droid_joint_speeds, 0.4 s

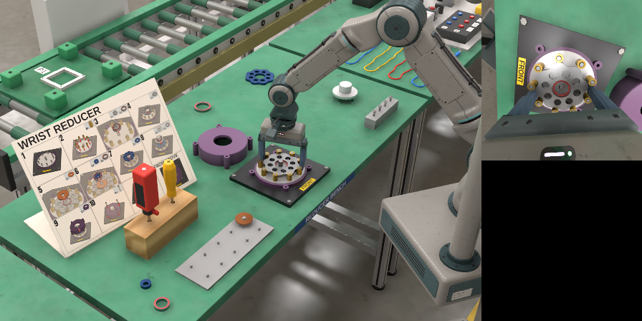R joints -42 38 8 99 -7 43 89, 416 391 43, 0 0 -100, 58 82 0, 100. Torso joints 533. Base. Camera -986 951 1152, 77 -24 -59, -30 -95 0

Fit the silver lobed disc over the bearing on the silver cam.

[-0.02, 0.01, 0.00, 0.00, 0.00, -0.01, 0.02, 0.18, 0.000, 0.000, 0.000, 0.000]
